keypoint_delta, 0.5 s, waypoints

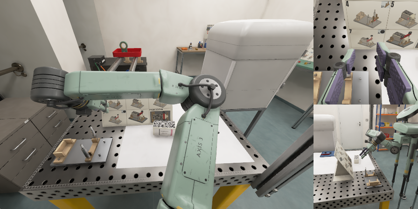R -245 296 407, -4 73 68, 100 -1 7, 38. Base. Head 0 34. Camera 503, 0 56 83, 100 0 0

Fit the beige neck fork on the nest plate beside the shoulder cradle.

R676466593502501500502501498 B500500500
